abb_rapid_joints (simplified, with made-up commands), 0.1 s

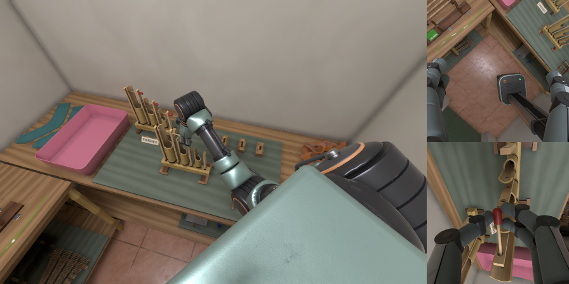R joints 19 3 100 0 -102 -127, 563 -269 281, 30 -7 -95, -55 80 -23, 8, tips 0 -14 146, 12 12 147, -12 12 147. L joints 35 113 113 -54 87 -74, 387 399 720, 39 -19 -90, -16 -98 14, 126, tips 0 75 145, 12 -74 147, -12 -74 147. Torso joints 902. Base. Head -38 52. Camera 112 -45 877, 49 -38 -78, -61 -79 0
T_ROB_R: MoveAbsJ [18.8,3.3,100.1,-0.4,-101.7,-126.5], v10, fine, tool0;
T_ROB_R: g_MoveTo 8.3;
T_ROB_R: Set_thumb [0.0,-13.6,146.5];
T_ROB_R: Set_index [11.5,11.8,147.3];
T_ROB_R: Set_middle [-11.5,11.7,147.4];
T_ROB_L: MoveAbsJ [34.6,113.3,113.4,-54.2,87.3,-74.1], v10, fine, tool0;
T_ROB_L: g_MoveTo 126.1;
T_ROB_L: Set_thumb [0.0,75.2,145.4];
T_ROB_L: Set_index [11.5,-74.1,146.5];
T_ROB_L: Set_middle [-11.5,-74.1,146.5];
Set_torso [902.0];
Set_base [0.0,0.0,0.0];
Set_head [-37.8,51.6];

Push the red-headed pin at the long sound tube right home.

T_ROB_R: MoveAbsJ [19.3,2.9,99.9,-1.3,-102.2,-126.9], v40, fine, tool0;
T_ROB_R: g_MoveTo 0.0;
T_ROB_R: Set_thumb [0.0,-6.0,143.7];
T_ROB_R: Set_index [11.5,6.1,145.0];
T_ROB_R: Set_middle [-11.5,8.2,145.4];
Set_base [-0.2,-0.1,0.0];
